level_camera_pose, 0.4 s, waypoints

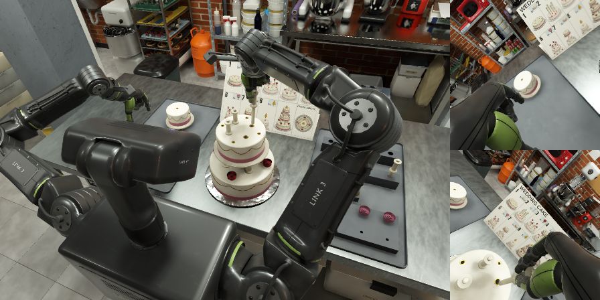R 44 473 697, 2 100 1, 13 -1 99, 3, tips 15 36 125, 23 49 124, 7 59 126, -10 43 59, -21 41 53. L -333 581 773, 0 100 -1, -38 -1 -92, 57, tips 15 2 124, 15 -96 126, 6 -44 74, -10 -40 66, -22 -39 59. Base. Camera 826, -5 70 71, 100 7 0
R511618424502600501513499599003t500500500i500500500m500500500r500500500l500500500 L417645443500600499462499408057t500500500i500500500m500500500r500500500l500500500 B500500500

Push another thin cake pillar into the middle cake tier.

R510620425505600502513498599000t499505499m499494497l501500499 Lt501499500
